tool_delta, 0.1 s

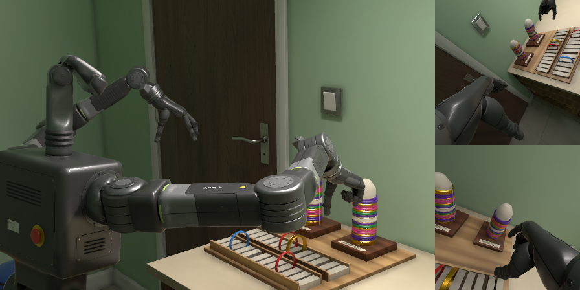R 308 518 1515, -2 97 22, 90 -8 44, 52, tips 15 1 124, 15 92 125, 7 44 74, -10 40 66, -22 39 60. L -145 396 1867, 0 100 0, -99 0 -10, 96, tips 15 12 123, 21 -106 124, 4 -106 125, -13 -107 122, -28 -104 102. Base. Camera 691, -1 22 98, 100 3 0

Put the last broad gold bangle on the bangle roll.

R520476510502480496501t500500500i500500500m500500500r500500500l500500500 L500500500 B500500500
